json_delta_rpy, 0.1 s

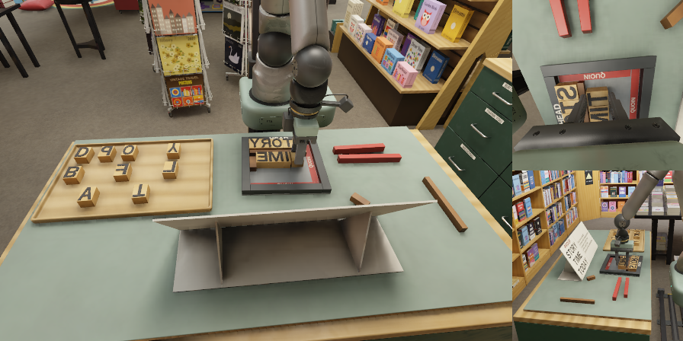R 384 13 49, 0 0 -100, 100 -6 0, 39. Camera 897 -152 498, -71 8 -70, 10 100 2

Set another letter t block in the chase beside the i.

{"arm": {"position": {"x": 0.5, "y": -1.6, "z": -0.4}, "grip": 0.27}}
